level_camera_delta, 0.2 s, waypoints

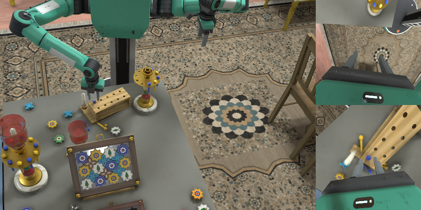R -233 1383 1247, 0 100 0, 99 0 -10, 33. L 281 1038 1339, 0 100 -1, -15 1 99, 65. Base. Camera 2298, 5 75 66, 100 -7 0

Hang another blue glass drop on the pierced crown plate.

R500514500501500499493 L500500500500500500500 B500499500
